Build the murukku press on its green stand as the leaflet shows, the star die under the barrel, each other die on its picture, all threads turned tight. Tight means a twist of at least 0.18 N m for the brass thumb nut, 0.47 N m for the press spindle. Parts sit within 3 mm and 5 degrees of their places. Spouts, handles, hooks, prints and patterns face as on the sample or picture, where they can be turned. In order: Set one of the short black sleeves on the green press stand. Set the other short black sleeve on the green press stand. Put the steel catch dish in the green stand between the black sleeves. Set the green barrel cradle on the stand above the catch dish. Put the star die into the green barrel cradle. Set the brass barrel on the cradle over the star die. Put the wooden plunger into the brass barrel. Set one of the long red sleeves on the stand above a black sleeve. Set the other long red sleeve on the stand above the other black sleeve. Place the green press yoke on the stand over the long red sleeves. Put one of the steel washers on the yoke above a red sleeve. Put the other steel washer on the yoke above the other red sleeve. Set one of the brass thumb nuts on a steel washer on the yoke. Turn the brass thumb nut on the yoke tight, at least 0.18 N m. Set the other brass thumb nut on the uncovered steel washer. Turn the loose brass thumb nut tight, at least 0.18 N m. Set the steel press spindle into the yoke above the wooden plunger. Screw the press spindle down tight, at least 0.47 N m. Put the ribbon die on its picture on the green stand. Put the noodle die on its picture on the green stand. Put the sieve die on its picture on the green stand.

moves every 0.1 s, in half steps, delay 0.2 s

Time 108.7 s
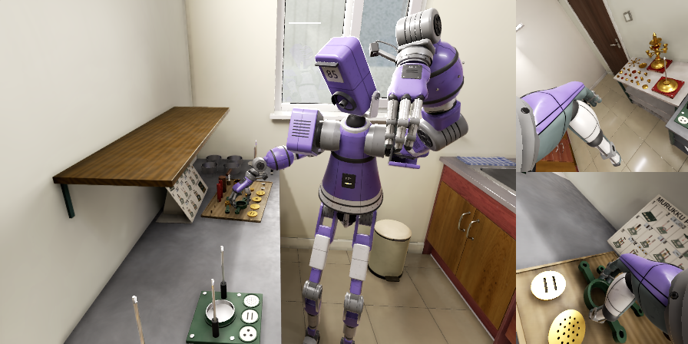C522 R478685594499600499408499461057t515511624i524582625m507583625r490541557e569617619 L568542398500600500539500592096t515512623i521394624m504394625r487393622e619550445

R469458407498492499500r499501499
R468460401498492496500
R468466401498492496500e427538487
R471472403498492499500
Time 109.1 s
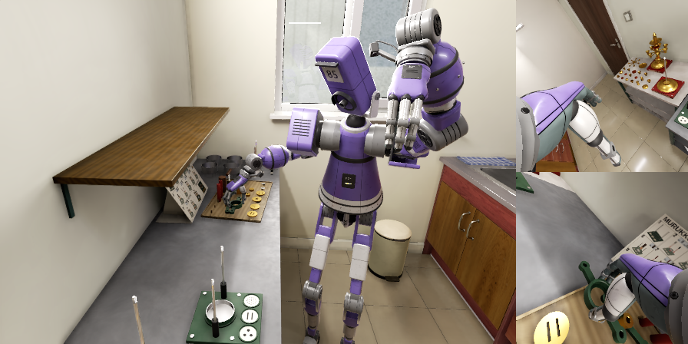C522 R471676575501600498410500456056t515511624i524582625m506583625r490543556e557622619 L568542398500600500539500592096t515512623i521394624m504394625r487393622e619550445

R472476399498492499500
R473482400499494497500
R477484395499494497500
R483486397
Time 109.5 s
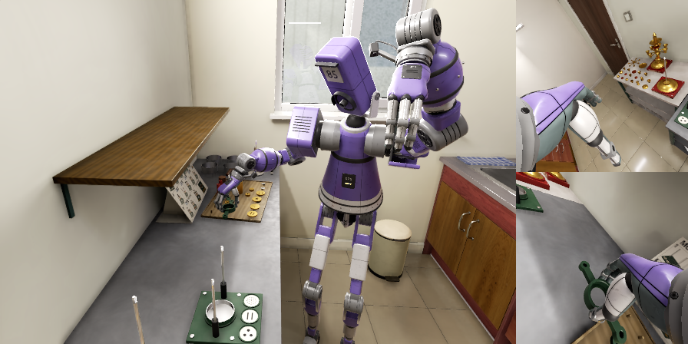C522 R464670550503600497413502451056t515511624i524582625m506583625r489543556e539630613 L568542398500600500539500592096t515512623i521394624m504394625r487393622e619550445

R488480396500496500500
R493472399
R496466398500498500500
R499462401
